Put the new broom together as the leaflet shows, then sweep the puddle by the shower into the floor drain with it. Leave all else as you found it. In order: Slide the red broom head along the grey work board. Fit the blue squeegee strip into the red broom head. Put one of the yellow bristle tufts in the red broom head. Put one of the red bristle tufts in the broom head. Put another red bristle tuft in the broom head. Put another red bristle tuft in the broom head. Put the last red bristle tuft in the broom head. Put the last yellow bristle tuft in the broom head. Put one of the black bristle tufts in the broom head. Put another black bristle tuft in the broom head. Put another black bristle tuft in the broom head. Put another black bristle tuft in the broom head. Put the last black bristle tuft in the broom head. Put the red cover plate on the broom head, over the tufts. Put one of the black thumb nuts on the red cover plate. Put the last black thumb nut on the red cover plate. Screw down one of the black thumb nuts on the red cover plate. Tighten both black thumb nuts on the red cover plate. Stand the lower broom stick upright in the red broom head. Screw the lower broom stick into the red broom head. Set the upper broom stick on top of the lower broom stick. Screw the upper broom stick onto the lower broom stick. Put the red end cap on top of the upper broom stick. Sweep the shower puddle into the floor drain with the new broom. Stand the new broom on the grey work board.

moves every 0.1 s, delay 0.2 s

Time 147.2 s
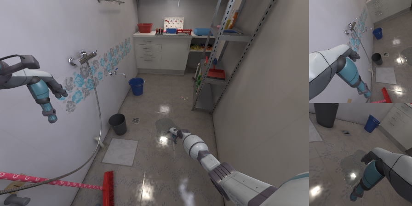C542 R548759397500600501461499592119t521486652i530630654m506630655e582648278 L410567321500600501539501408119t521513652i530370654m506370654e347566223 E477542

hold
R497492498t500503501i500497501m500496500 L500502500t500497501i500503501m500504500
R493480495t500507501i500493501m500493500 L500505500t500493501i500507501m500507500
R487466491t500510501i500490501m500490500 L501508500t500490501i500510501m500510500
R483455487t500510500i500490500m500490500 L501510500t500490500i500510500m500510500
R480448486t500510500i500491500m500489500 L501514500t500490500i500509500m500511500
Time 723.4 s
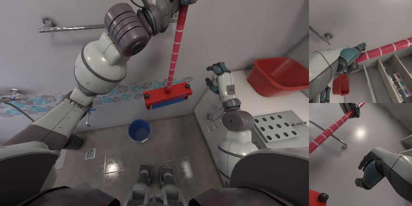C558 R572596350487538592495407537037t522530653i529586654m506587654e583653191 L538516345596473495492492401000t585382598i531457579m508453569e405611313 E500558

hold
B500501502
B500501504
B500501506
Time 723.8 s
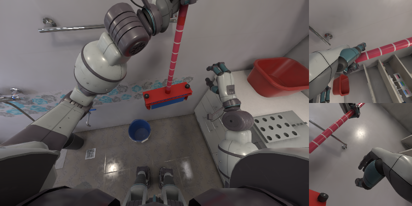C558 R572596350487538592495407537037t522530653i529586654m506587654e582653191 L538516345596474495492492401000t585382598i531457579m508453569e405611313 E500558

B500501507
B501501508
B501502510
B500502512
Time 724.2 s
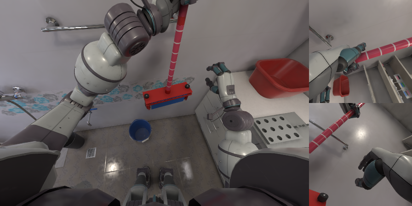C558 R572596350487538592495407537037t522530653i529586654m506587654e582653191 L538516345596473495492492401000t585382598i531457579m508453569e405611313 E500558

B500502514
B500503515
B500503517
B500503517
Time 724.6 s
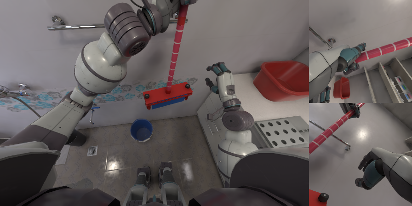C558 R572596350487538592495407537037t522530653i529586654m506587654e582653191 L538516345596473495492492401000t585382598i531457579m508453569e405611312 E500558

B500503518
B500503518
B500503519
B500503519
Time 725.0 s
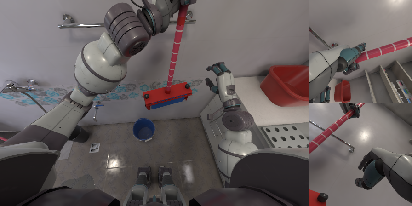C558 R572596350487538592495407537037t522530653i529586654m506587654e582653191 L538516345596473495492492401000t585382598i531457579m508453569e404611312 E500558

B500504519
B500503518
B500503518
B500503517
